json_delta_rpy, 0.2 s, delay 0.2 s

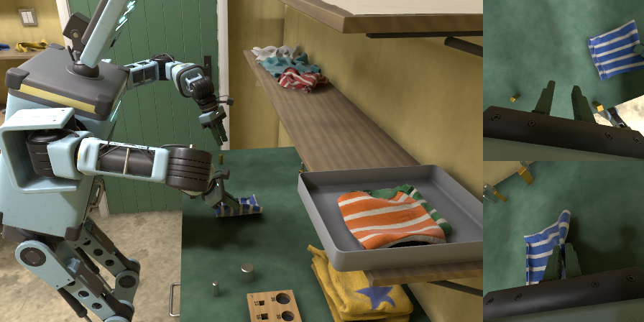R 498 -54 870, 70 16 -70, 2 -98 -19, 8. L 474 210 982, 31 -19 -93, -51 -86 0, 30. Base. Camera 401 -1119 1600, 10 88 -47, 99 -11 0

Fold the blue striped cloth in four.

{"right": {"position": {"x": -1.0, "y": 6.2, "z": 13.8}, "rotation": {"roll": -0.9, "pitch": 0.0, "yaw": 0.0}, "grip": 0.04}}
